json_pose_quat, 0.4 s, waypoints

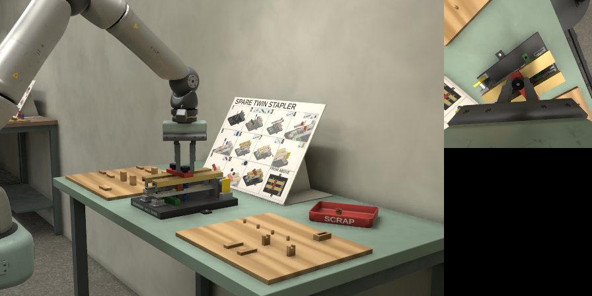R 566 84 110, 0 0 -100, -86 51 0, 24. Base. Camera -118 -1070 373, 56 81 -16, 82 -57 0
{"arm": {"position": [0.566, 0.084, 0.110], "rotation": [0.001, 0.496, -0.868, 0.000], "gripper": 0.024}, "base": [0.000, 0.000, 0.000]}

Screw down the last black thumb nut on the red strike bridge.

{"arm": {"position": [0.567, 0.083, 0.111], "rotation": [0.000, 0.201, -0.980, -0.001], "gripper": 0.000}}
